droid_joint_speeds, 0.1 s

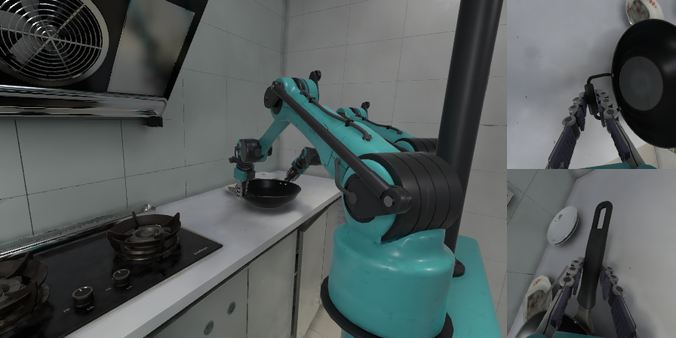R joints 45 76 122 9 41 -136, 697 -809 100, 61 -46 -65, -77 -12 -63, 29. L joints -36 67 119 4 62 39, 693 -327 106, 34 -32 -88, 0 -94 34, 18. Torso joints 219. Camera -8 559 458, 57 -79 -20, -81 -59 2

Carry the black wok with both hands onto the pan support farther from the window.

[0.00, -0.19, -0.05, 0.01, -0.01, -0.01, 1.00, 0.00, -0.16, -0.08, 0.00, -0.01, 0.00, 1.00, 0.001]
